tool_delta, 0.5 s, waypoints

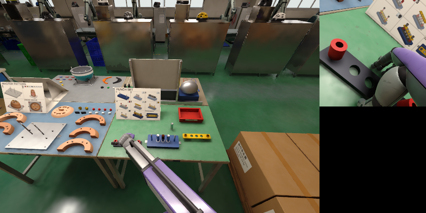R -252 879 567, -7 100 -1, -8 0 100, 72, tips 15 5 122, 21 89 123, 4 95 122, -13 89 120, -28 89 104. Base. Camera 894, 0 66 75, 100 0 0

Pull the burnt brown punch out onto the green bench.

R478499457500499498496t500501500i500500499m500494501r500500500l500501499 B500500500
